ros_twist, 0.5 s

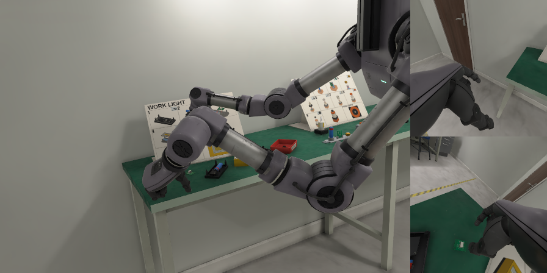R 688 -320 84, 3 4 -100, 70 71 4, 24, tips 15 19 124, 23 74 126, 5 43 74, -11 40 66, -27 37 60. L 611 136 146, -3 -51 -86, -100 -3 5, 58, tips 15 3 124, 25 -95 126, 5 -44 74, -11 -40 66, -27 -38 59. Base. Camera 338 879 493, 21 -94 -27, -98 -18 -10

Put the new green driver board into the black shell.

right_twist: {linear: {x: 0.000, y: 0.000, z: 0.000}, angular: {x: 0.00, y: 0.00, z: 0.00}}
right_gripper: {position: 0.025}
right_thumb: {thumb_x: 0.000, thumb_y: 0.000, thumb_z: 0.000}
right_index: {index_x: 0.000, index_y: 0.000, index_z: 0.000}
right_middle: {middle_x: 0.000, middle_y: 0.000, middle_z: 0.000}
right_ring: {ring_x: 0.000, ring_y: 0.000, ring_z: 0.000}
right_little: {little_x: 0.000, little_y: 0.000, little_z: 0.000}
left_twist: {linear: {x: 0.000, y: 0.000, z: 0.000}, angular: {x: 0.00, y: 0.00, z: 0.00}}
left_gripper: {position: 0.058}
left_thumb: {thumb_x: 0.000, thumb_y: 0.000, thumb_z: 0.000}
left_index: {index_x: 0.000, index_y: 0.000, index_z: 0.000}
left_middle: {middle_x: 0.000, middle_y: 0.000, middle_z: 0.000}
left_ring: {ring_x: 0.000, ring_y: 0.000, ring_z: 0.000}
left_little: {little_x: 0.000, little_y: 0.000, little_z: 0.000}
cmd_vel: {linear: {x: -0.006, y: -0.001}, angular: {z: -0.007}}
